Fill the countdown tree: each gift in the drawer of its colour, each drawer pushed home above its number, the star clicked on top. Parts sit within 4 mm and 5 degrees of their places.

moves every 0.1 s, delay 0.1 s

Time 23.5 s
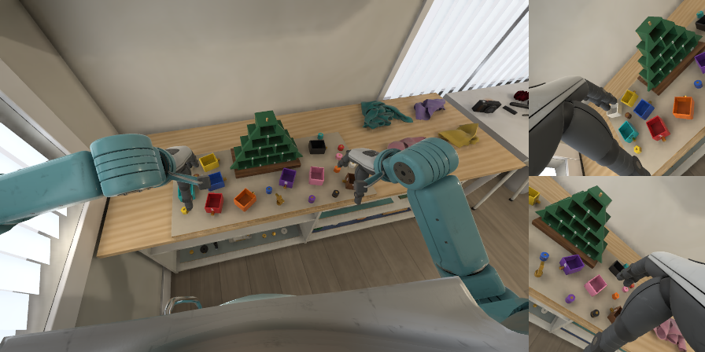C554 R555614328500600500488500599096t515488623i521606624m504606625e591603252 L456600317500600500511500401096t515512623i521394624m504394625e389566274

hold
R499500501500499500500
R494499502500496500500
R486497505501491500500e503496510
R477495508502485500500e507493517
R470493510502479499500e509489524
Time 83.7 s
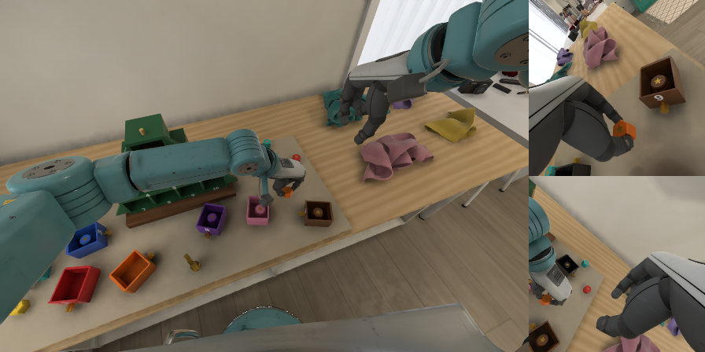C554 R537560319500600500472500596019t515523625i515570626m506543574e609543291 L511617321500600501406500465009t514471624i515436625m507457569e417562290

L464473462499544500500t502488497i502511497m500500497
L466475464499545500500t502491498i501509498m500500497
L468476466499545500500t501492498i500508498m500500497
L469477467499545500500t501493498i500507498m500499498
L469478468499545501500i501506498e497488502
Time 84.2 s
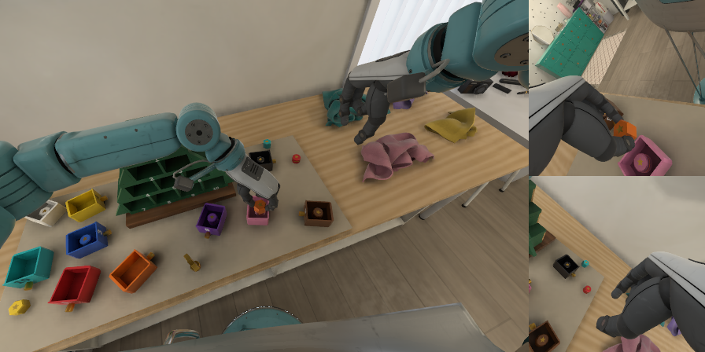C554 R537560319500600500472500596019t515523625i515570626m506543574e610543291 L494605304501600501406500535011t515471624i515435625m507456564e407557287

L468481470500545501500t501494499m500499499e498487503
L466485471500545501500t501491498i502509498e499490502
L462491474500545501500t501486496i502514496e497494500
L459498477499545501500t502483495i502516495e496496498
L456506481499545501500e494498497
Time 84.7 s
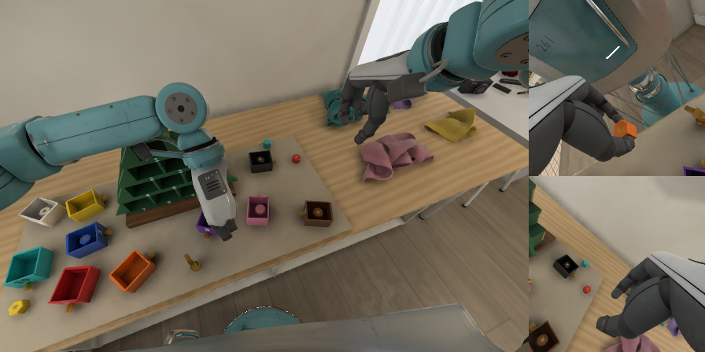C554 R537560319500600500472500596019t515523625i515570626m506543574e609543291 L477596288501600502462499593011t515471624i516435625m507455563e405552287

L455512485500545501500t502485496i502515496e492488498
L454517488500545501500i502514496e490476499
L453520490500545501500t501486496i502513496e489469498
L451522490500545501500t501488497i502511497e489467496
L448523490500544501500t501490498i502510498e484478491
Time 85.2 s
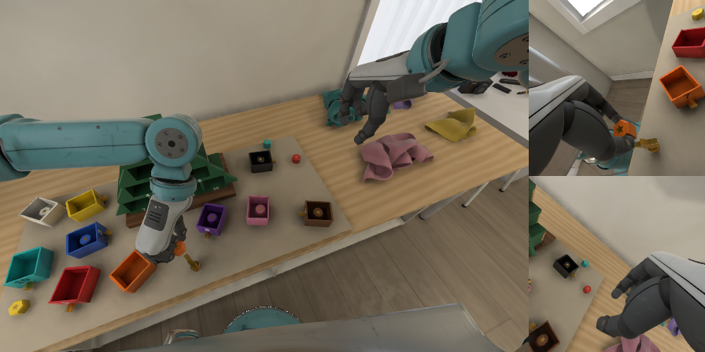C554 R537560319500600500472500596019t515523625i515570626m506543574e609543291 L450604280501600501550499587011t515471624i515435625m507455563e398540285

L447524490500541501500t501491498i502509498e477494484
L449525490500538501500t501492498i501508498e473503479
L459522492501529501500t500494498i500506498
L472519494501520501500t500496499i500505499m500500501
L486511497500510500500i500504499m500500502
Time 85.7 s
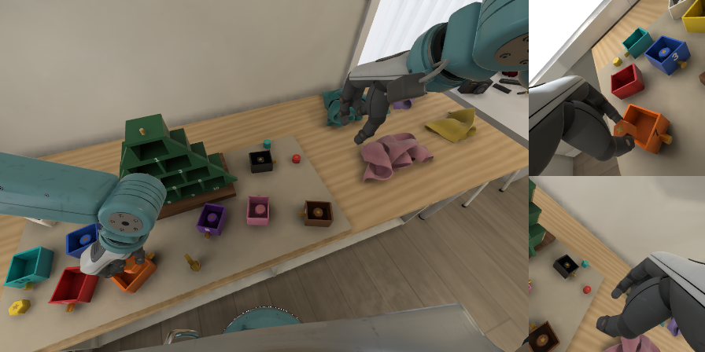C554 R537560319500600500472500596019t515523625i515570626m506543574e610543291 L427615276501600500591499541011t515471624i515435625m507455563e388539277

L495504499t501493499i501506499
Li501507498
L500500500500500501500i501508498m500500499
Li501507499
Lt501495499i501505499m499500500
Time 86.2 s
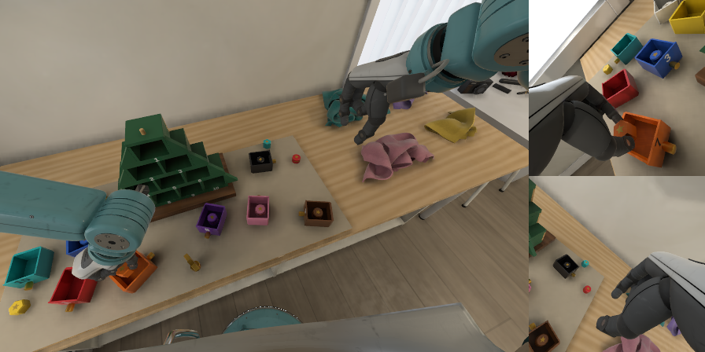C554 R537560319500600500472500596019t515523625i515570626m506543574e610543291 L423618275501600500594499533012t515472624i515435625m507455564e385540275

L500502500t500496499i500504499m500500502
L500511501500496500500t500497499i500503499m500501503
L500519503500493500500t500498499m500501504
L500521502500495500500i501502500m500500504
L500518501t500495499i501505499
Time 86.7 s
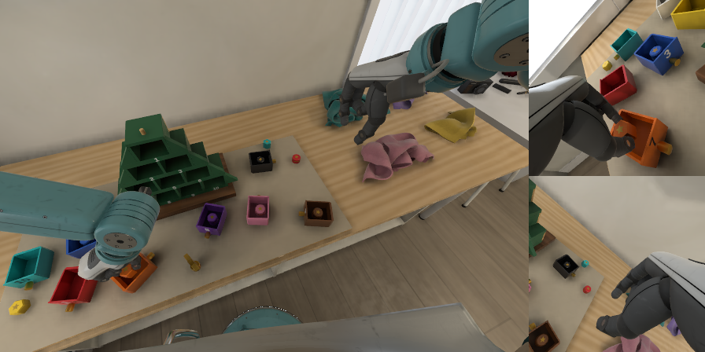C554 R537560319500600500472500596019t515523625i515570626m506543574e609543291 L423624275500600500592500538012t515472624i515434625m506457567e386544276

L500511500t500491498i501509498m500499500
Lt501490498i501510497m500500497
Lt501491498
Lt501492499i501508498m500500497
Lt501494499i501505499
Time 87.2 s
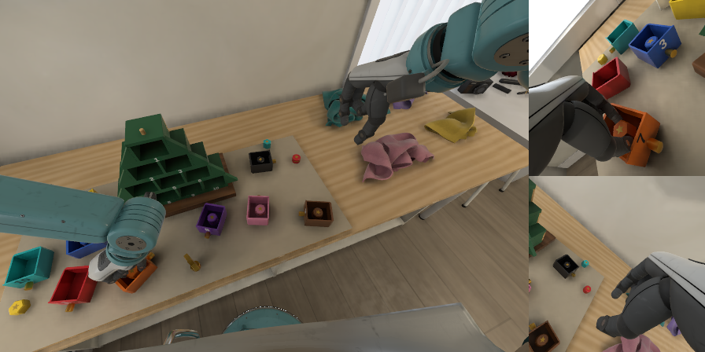C554 R537560319500600500472500596019t515523625i515570626m506543574e609543291 L423627275500600500592500539011t515471624i515435625m507456566e387546276

Lt500498500i500502500m500500501
L500499500t500500499i500499500
Lt500501500i500499500
L500498500t500502500i500499500
L500495500t500503500i500498500
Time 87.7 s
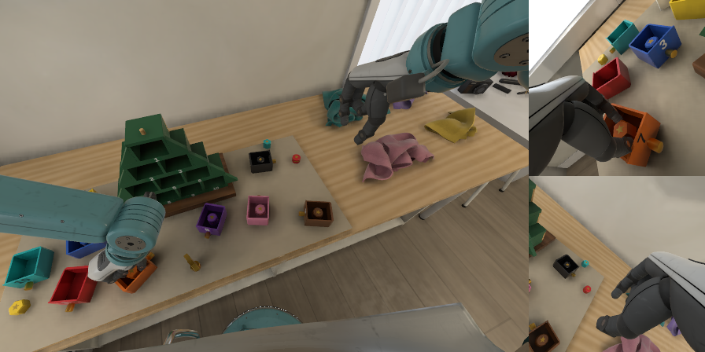C554 R537560319500600500472500596019t515523625i515570626m506543574e609543291 L423627275500600500592500539013t515473624i515433625m507456566e387546276

L499490500i500498500
L499484500t500502500i500498500m500500502
L500480499m500501505
L502475495i500499500m500500506
L503474492t501501500m500500502
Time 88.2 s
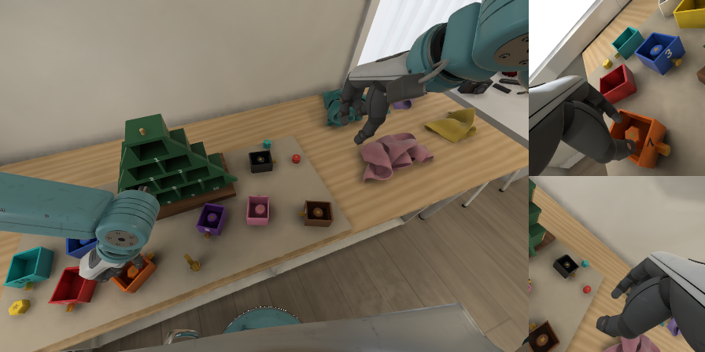C554 R537560319500600500472500596019t515523625i515570626m506543574e610543291 L423619275501600500592499539017t514476624i515430626m507457570e385541275

L502483494m500500502
Lm500500502
hold
L500500500m499500502
hold
Lm500500501 B500501506
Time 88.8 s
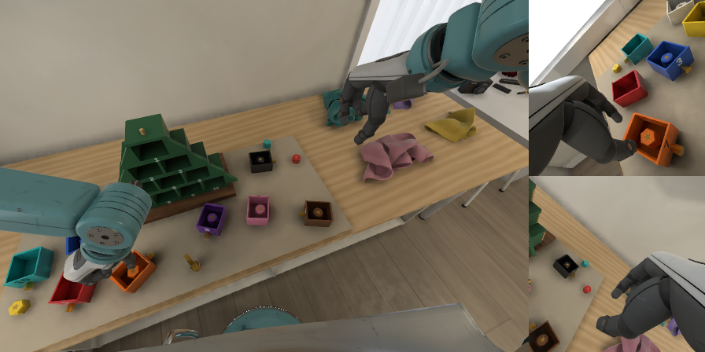C554 R537560319500600500472500596019t515523625i515570626m506543574e609543291 L424613273500600500592500539018t515477624i515430626m506457574e384539274

B500503517
B500505529
B500507540
B501509550
B501511559
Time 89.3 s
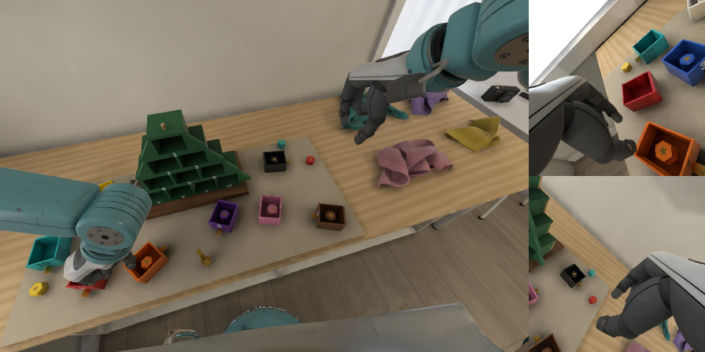C554 R537560319500600500472500596019t515523625i515570626m506543574e609543291 L424613273500600500592500539018t515476624i515430626m506457574e384539274

B501512566
B500512570
B500512573
B500513575
B501513574
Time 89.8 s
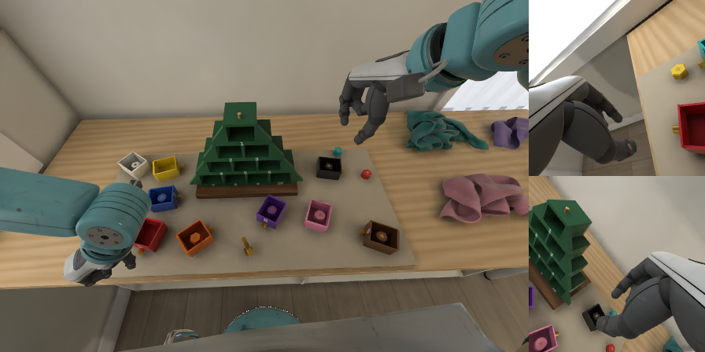C554 R537560319500600500472500596019t515523625i515570626m506543574e609543291 L424613273500600500592500539018t515476624i515430626m506457574e384539274

B501512571
B500512567
B500511561
B501509553
B501507543
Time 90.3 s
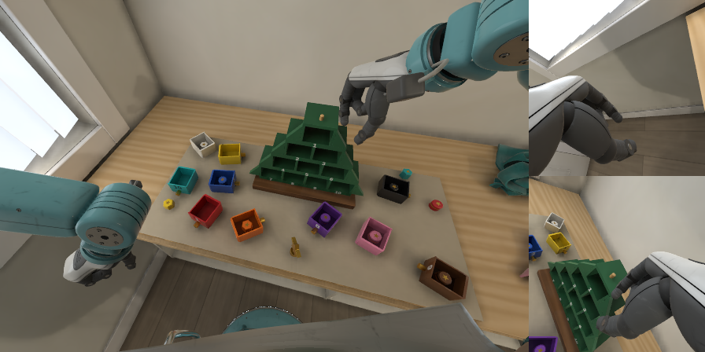C554 R537560319500600500472500596019t515523625i515570626m506543574e610543291 L424613273501600500592499539018t515476624i515430626m506457574e384539274

B500505532
B500504521
B500502509
hold
hold
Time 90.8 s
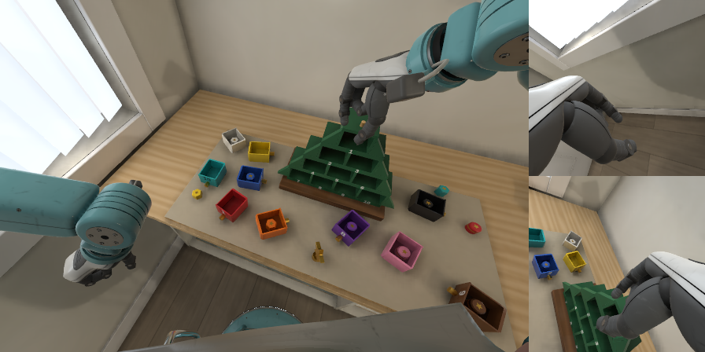C554 R537560319500600500472500596019t515523625i515570626m506543574e610543291 L424613273501600500592499539018t515476624i515430626m506457574e385539274

hold
hold
hold
hold
R517505502500498500500i500501500
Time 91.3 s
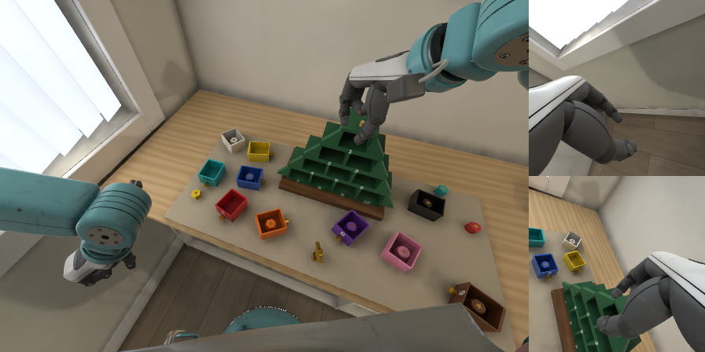C554 R537560319500600500472500596019t515523625i515570626m506543574e609543291 L424613273500600500592500539018t515476624i515430626m506457574e384539274

R534510505500496500500t500494500i500506500
R549514506500494500500i500507500
R556516507500493500500
R558516508500492500500
R558517509500491500500
